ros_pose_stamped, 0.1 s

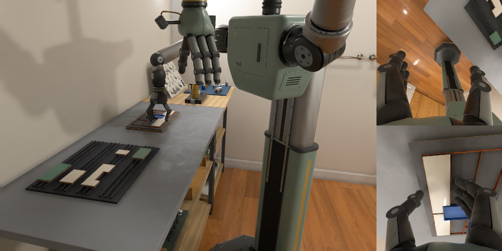R 285 -561 48, 1 -1 -100, 78 -63 2, 64, tips 0 -41 145, 23 40 147, 0 40 147, -23 39 147. L 443 199 423, 0 0 -100, 0 -100 0, 126, tips 0 76 145, 23 -74 147, 0 -74 147, -23 -74 147. Base. Camera 742 821 537, -39 -85 -35, -91 41 0
right_pose: {position: {x: 0.2846, y: -0.5614, z: 0.0481}, orientation: {x: 0.902, y: 0.432, z: 0.003, w: 0.007}}
right_gripper: {position: 0.0638}
right_thumb: {thumb_x: 0.0000, thumb_y: -0.0413, thumb_z: 0.1450}
right_index: {index_x: 0.0230, index_y: 0.0402, index_z: 0.1469}
right_middle: {middle_x: 0.0000, middle_y: 0.0401, middle_z: 0.1469}
right_ring: {ring_x: -0.0230, ring_y: 0.0394, ring_z: 0.1468}
left_pose: {position: {x: 0.4428, y: 0.1993, z: 0.4230}, orientation: {x: -1.000, y: -0.001, z: 0.001, w: 0.001}}
left_gripper: {position: 0.1261}
left_thumb: {thumb_x: 0.0000, thumb_y: 0.0757, thumb_z: 0.1449}
left_index: {index_x: 0.0230, index_y: -0.0740, index_z: 0.1466}
left_middle: {middle_x: 0.0000, middle_y: -0.0740, middle_z: 0.1466}
left_ring: {ring_x: -0.0230, ring_y: -0.0740, ring_z: 0.1466}
base: {forward: 0.0000, left: 0.0000, turn_left: 0.000}

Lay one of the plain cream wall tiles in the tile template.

right_pose: {position: {x: 0.2990, y: -0.5458, z: 0.0740}, orientation: {x: 0.872, y: 0.489, z: 0.004, w: 0.007}}
right_gripper: {position: 0.0646}
right_thumb: {thumb_x: 0.0000, thumb_y: -0.0412, thumb_z: 0.1449}
right_index: {index_x: 0.0230, index_y: 0.0397, index_z: 0.1469}
right_middle: {middle_x: 0.0000, middle_y: 0.0397, middle_z: 0.1469}
right_ring: {ring_x: -0.0230, ring_y: 0.0398, ring_z: 0.1468}
left_pose: {position: {x: 0.4422, y: 0.1994, z: 0.4232}, orientation: {x: -1.000, y: -0.001, z: 0.001, w: 0.000}}
base: {forward: 0.0001, left: 0.0000, turn_left: 0.000}
